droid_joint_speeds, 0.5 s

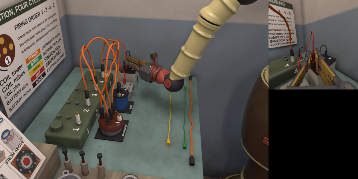R joints 52 20 82 56 -143 70 -13, 346 -653 935, 7 -100 -5, -100 -7 1, 11. Torso joints 265. Base. Camera 969 184 1471, -51 -65 -55, -78 62 0

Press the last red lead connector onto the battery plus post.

[0.00, 0.05, 0.00, -0.03, 0.00, 0.00, 0.02, 0.94, 0.000, 0.000, 0.000, 0.000]
